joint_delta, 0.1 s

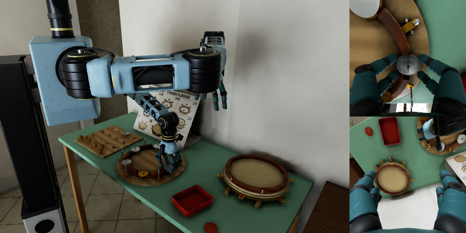R joints 92 31 -83 85 -89 98 144, 522 -127 364, 0 0 -100, 0 100 0, 112, tips 19 -66 131, 19 66 131, -19 66 131, -19 -66 131. L joints 56 9 -97 76 -121 72 5, 397 -18 43, 0 0 -100, 35 -94 0, 37, tips 19 27 130, 19 -27 131, -19 -27 131, -19 27 131. Torso joints 862. Base. Camera 8 -817 651, 43 82 -38, 89 -46 0

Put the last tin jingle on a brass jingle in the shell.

L538554518606520551522502t499501501i500499501m500500500r500501500 B500500500
